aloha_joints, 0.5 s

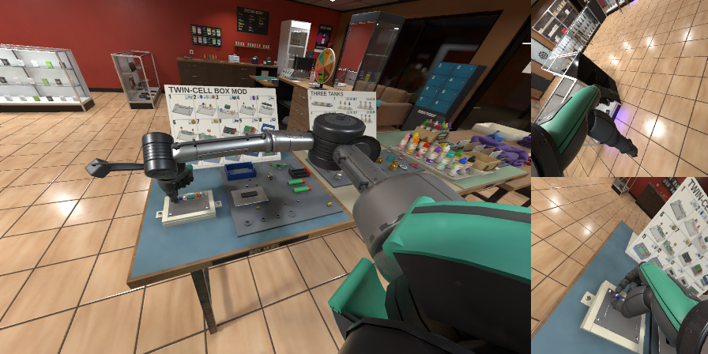R joints 101 41 -96 108 51 -84 91, 557 -127 42, 4 -1 -100, 94 -35 4, 4, tips 15 33 124, 16 60 125, 6 44 70, -9 40 63, -21 39 57. L joints 110 68 -61 106 69 -111 58, 477 360 298, 0 0 -100, -85 -53 0, 96, tips 15 12 123, 21 -106 124, 4 -106 125, -13 -107 122, -28 -104 102. Torso joints 232. Base. Head -40 30. Camera 131 -58 399, 58 -56 -59, -64 -76 9
[1.921, 1.183, -1.072, 1.851, 1.205, -1.945, 1.010, 1.00, 0.015, 0.012, 0.123, 0.021, -0.106, 0.124, 0.004, -0.106, 0.125, -0.013, -0.107, 0.122, -0.028, -0.104, 0.102, 1.761, 0.720, -1.677, 1.886, 0.893, -1.471, 1.582, 0.04, 0.015, 0.033, 0.124, 0.016, 0.060, 0.125, 0.006, 0.044, 0.070, -0.009, 0.040, 0.063, -0.021, 0.039, 0.057, 0.232, 0.000, 0.000, 0.000, -0.704, 0.522]

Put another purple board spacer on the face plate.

[1.922, 1.183, -1.072, 1.852, 1.205, -1.946, 1.011, 1.00, 0.015, 0.012, 0.123, 0.021, -0.106, 0.124, 0.004, -0.106, 0.125, -0.013, -0.107, 0.122, -0.028, -0.104, 0.102, 1.785, 0.755, -1.650, 1.906, 0.925, -1.468, 1.521, 0.07, 0.015, 0.032, 0.124, 0.015, 0.063, 0.125, 0.006, 0.044, 0.074, -0.009, 0.040, 0.066, -0.021, 0.039, 0.059, 0.232, 0.000, 0.000, 0.000, -0.703, 0.523]
